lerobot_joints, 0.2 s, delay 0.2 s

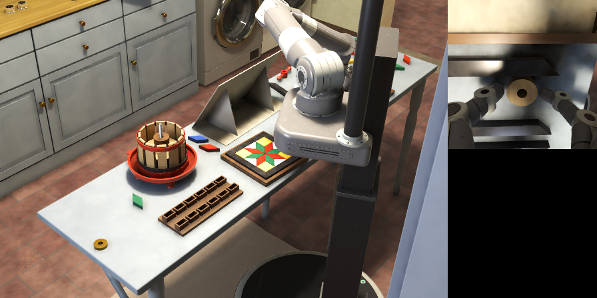R joints 53 83 -58 91 62 67 53, 27 -571 806, -2 2 -100, -86 51 3, 53, tips 0 -40 176, 30 124 158, 0 36 177, -30 124 157. Torso joints 875. Base. Camera -70 1643 2147, 20 -79 -58, -97 -25 1
{"j1.pos": 53.2, "j2.pos": 82.8, "j3.pos": -57.6, "j4.pos": 91.1, "j5.pos": 62.1, "j6.pos": 67.4, "j7.pos": 53.0, "grip.pos": 35, "thumb_x.pos": 0.0, "thumb_y.pos": -40.2, "thumb_z.pos": 175.9, "index_x.pos": 30.3, "index_y.pos": 123.6, "index_z.pos": 157.8, "middle_x.pos": 0.0, "middle_y.pos": 36.2, "middle_z.pos": 177.4, "ring_x.pos": -30.3, "ring_y.pos": 124.4, "ring_z.pos": 157.3, "t1.pos": 874.7, "forward.pos": 0.0, "left.pos": 0.0, "turn_left.pos": 0.0}

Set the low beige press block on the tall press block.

{"j1.pos": 53.3, "j2.pos": 82.8, "j3.pos": -57.7, "j4.pos": 91.2, "j5.pos": 62.2, "j6.pos": 67.3, "j7.pos": 53.0, "grip.pos": 32, "thumb_x.pos": 0.0, "thumb_y.pos": -36.1, "thumb_z.pos": 175.3, "index_x.pos": 30.3, "index_y.pos": 125.1, "index_z.pos": 157.2, "middle_x.pos": 0.0, "middle_y.pos": 34.7, "middle_z.pos": 177.9, "ring_x.pos": -30.3, "ring_y.pos": 124.5, "ring_z.pos": 157.0, "t1.pos": 874.8, "forward.pos": 0.0, "left.pos": 0.0, "turn_left.pos": 0.0}
